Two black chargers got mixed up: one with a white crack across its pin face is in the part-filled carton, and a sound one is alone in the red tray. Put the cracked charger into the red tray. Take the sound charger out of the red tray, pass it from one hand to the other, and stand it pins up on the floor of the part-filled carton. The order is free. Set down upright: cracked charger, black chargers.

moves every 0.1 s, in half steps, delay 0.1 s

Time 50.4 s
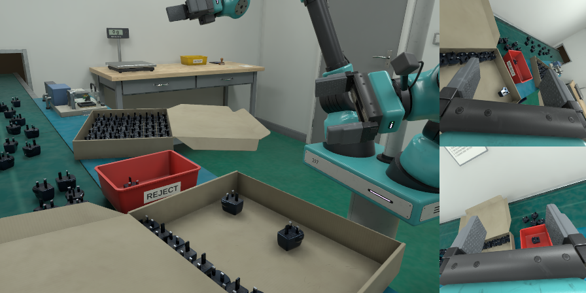C520 R470487489425517435439521576094 L543530388402520509496442582094

hold
R496516496502500498500
R493542489507498492500
R487572483511496489500
R482594477515494487500
R480606475517494485500
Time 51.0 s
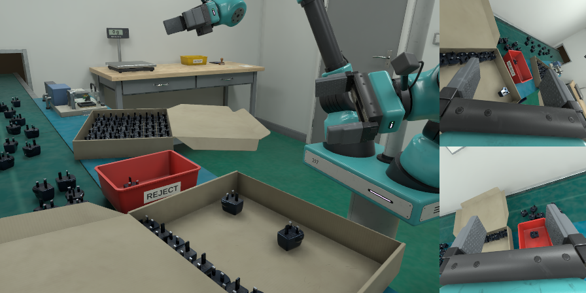C520 R468499486428525435438521576094 L543530388402520509496442582094

R480610473519496485500
R480614475519496485500
R480614475519496485482
R480610475519498487500
R480612473519498489500
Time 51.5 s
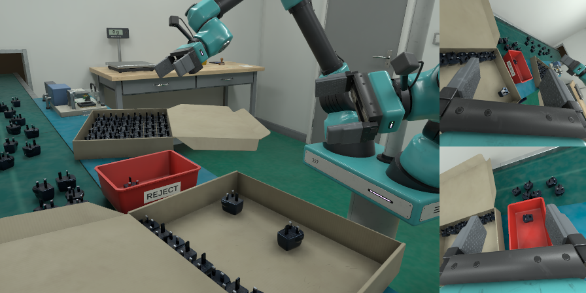C520 R462530479435545438438516577089 L543530388402520509496442582094

R480608475517500489500
R480602477515500491500
R480598477514500495500
R478602476514500497500
R476608472512500499500
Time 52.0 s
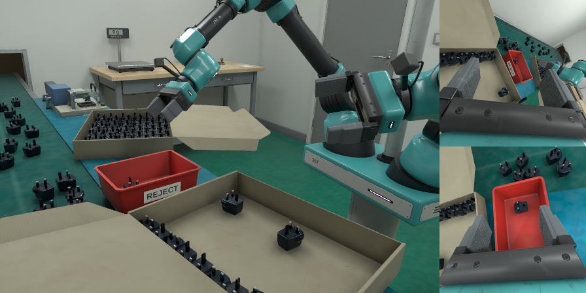C520 R456559472440559446438509578076 L543530388402520509496442582094

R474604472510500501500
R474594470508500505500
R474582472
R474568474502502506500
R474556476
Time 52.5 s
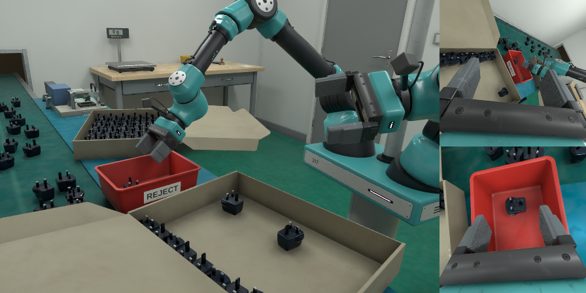C520 R449584465441563450437503578076 L543530388402520509496442582094

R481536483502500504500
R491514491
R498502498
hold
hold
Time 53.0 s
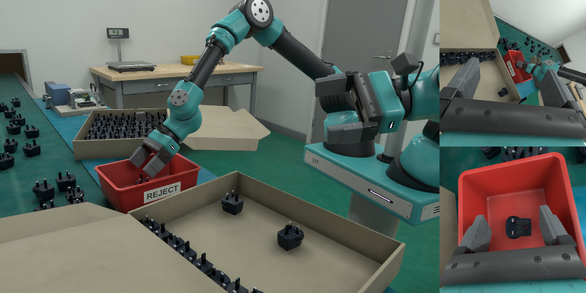C520 R445591461439562451437501578076 L543530388402520509496442582094

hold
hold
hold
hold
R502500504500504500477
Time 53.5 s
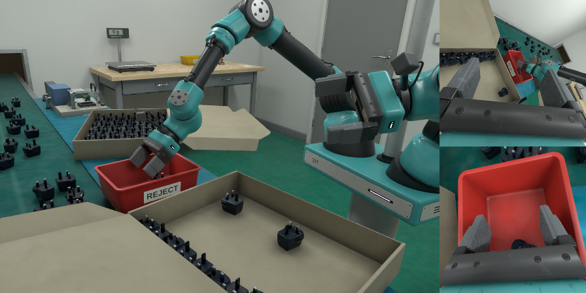C520 R445591462439562451437501578076 L543530388402520509496442582094

R505500508502508500500
R507500511504512498500
R509500513508514497500
R511500517508516495500
R513500517509516493500
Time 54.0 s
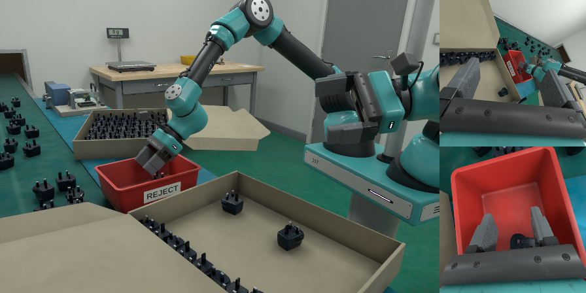C520 R447591464436565460446498584053 L543530388402520509496442582094

R513502517511514489500
R513502517511514487500
R515502517511512485500
R515502515509510481500
R513502517509510479500
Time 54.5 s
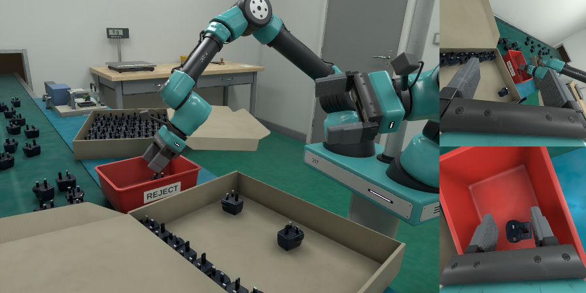C520 R451591469440576475457495590053 L543530388402520509496442582094

R515502515508508476500
R515500511506504476500
R511500511503502480500
R510502507501502484500
R510502505501500486500
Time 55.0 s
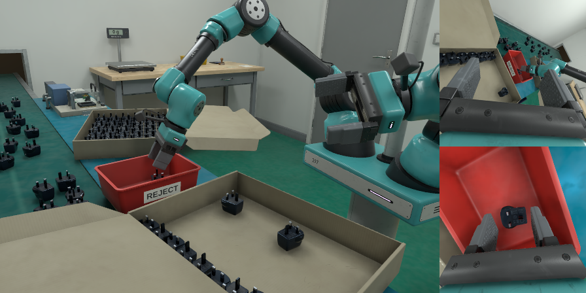C520 R454591472455588483461498592053 L543530388402520509496442582094

hold
hold
hold
R496522502498500498500
R492542499
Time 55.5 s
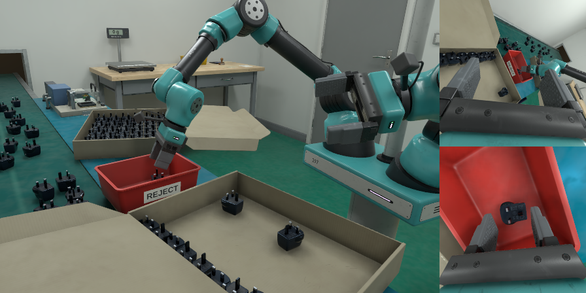C520 R455592473459590483461500592053 L543530388402520509496442582094

R492540499
R496524498
R498512500
hold
hold
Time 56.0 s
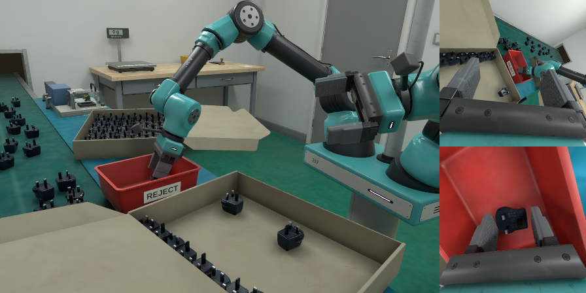C520 R454600473460590482461501592053 L543530388402520509496442582094

R500500500500500500460
R500500500500500500460
R500500500500500500460
R500500500500500500460
R500500500500500500467
hold
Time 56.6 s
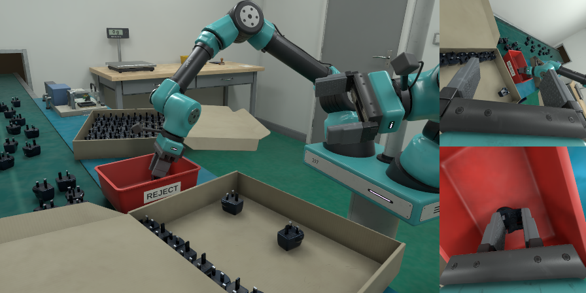C520 R454600473460590482461501592028 L543530388402520509496442582094

hold
hold
R502470500500500506500 L495510508484508495500
R506438500499498514500 L489520515467516490500
R508414495496484526500 L484528523453524489500
R513410487496468536500 L482536527443530486500
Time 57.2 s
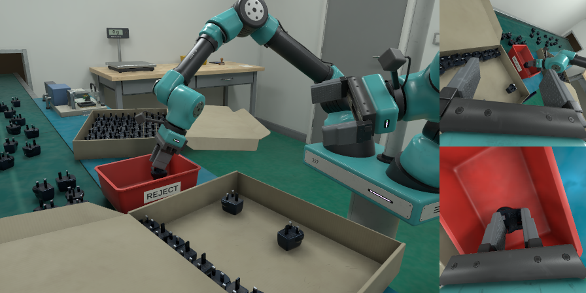C520 R455591473454587481459498591027 L541533390405527513501457590094

R522416473495454540500 L482538529437532488500
R529434464498444536500 L484536527435534489500
R537448456498438532500 L484536525435538489500
R541458455498438528500 L484534523434540491484
R545466451498436526500 L487530521434540495500
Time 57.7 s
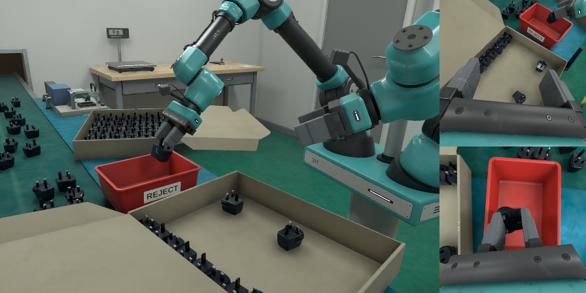C520 R462572464444567451423481561027 L537543398414547522531514594094

R547472451502434522500 L487528521434542495500
R549478451507432519500 L487528521436544498500
R552482449511432517500 L489526519436546500500
R551484451515430515500 L489524517438548500500
R551486453517432515500 L487524517438548500500
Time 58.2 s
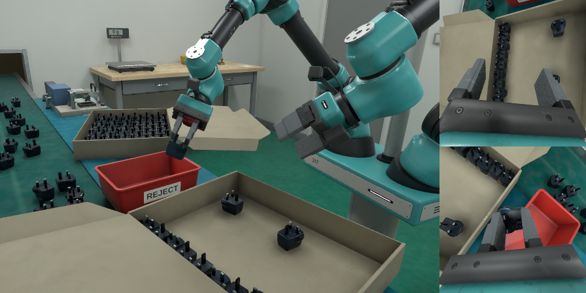C520 R476565450472563427407463504027 L533551403425562521564561547078

R549490457521436515500 L487522517438548502500
R549490457525438516500 L487520517438552504500
R547490461529442514500 L485520515440552504500
R543492465529448514500 L485520517442554504500
R536494470529456514500 L483520517441556506500
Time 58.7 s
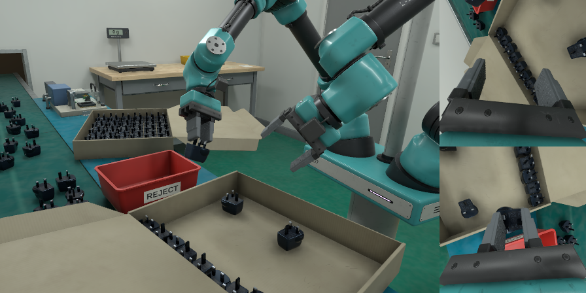C520 R489562438505578437429459444027 L529557407432572517566569473078

R528494476525466514500 L483520517443554506500
R519496481519476511500 L481522519443556506500
R513498489514484507500 L479520521443558508500
R506498494508492505500 L479520519445556510500
R502500498 L479520519449554511500
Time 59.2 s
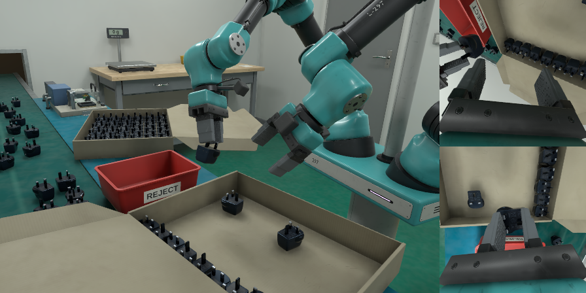C520 R495561433510589455449466421027 L524562413435575513529540413078

L479516519455546509500
R500500500 L479512515465538510500
L481510513471534510500
L479510515469536510500
L473510520463544515500
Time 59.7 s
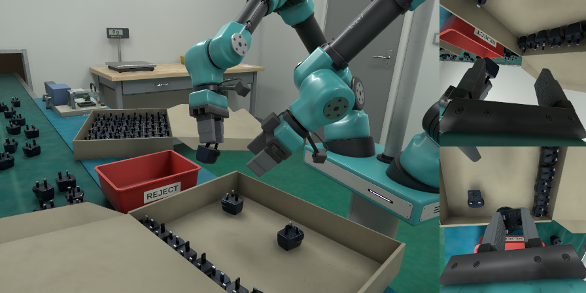C520 R495561433509589456450466421027 L518566417433574512488505401078

L466510522461548517500
L469508520465542518500
L473504516471534516500
L479500513479526513500
L485500507487516509500
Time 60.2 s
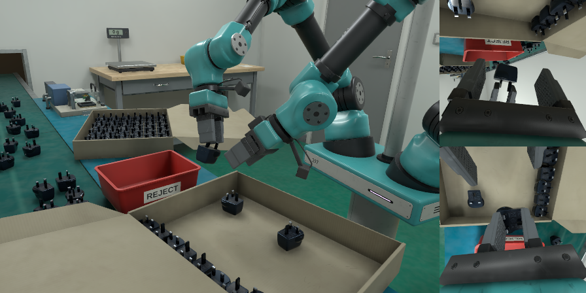C520 R495561433509589456450466421027 L510568422428567516454470417078

L494502502494506504500
hold
hold
L477498514502506500500
L454498527502510500500
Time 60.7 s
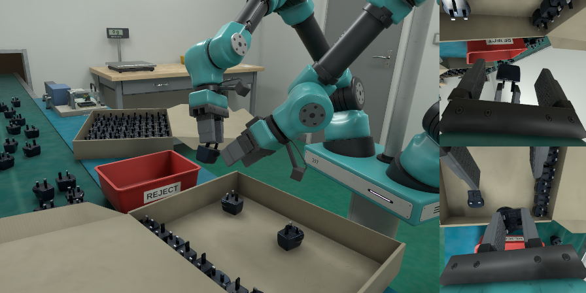C520 R495561433509589456450466421027 L508568423427566517450466421078

L452504529500508500500
L460508523500504502500
L471512516
L481510507500502500500
hold
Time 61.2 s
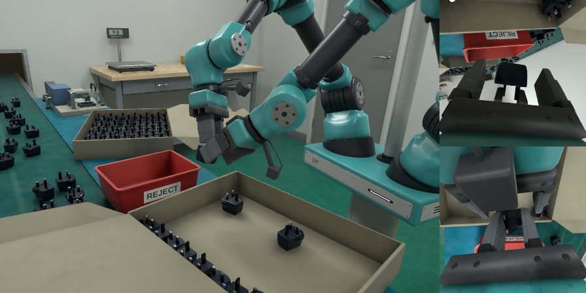C520 R495561433509589456450466421027 L497570429428566522446466423078

hold
hold
L500500500500500500460
L500500500500500500460
L500500500500500500460
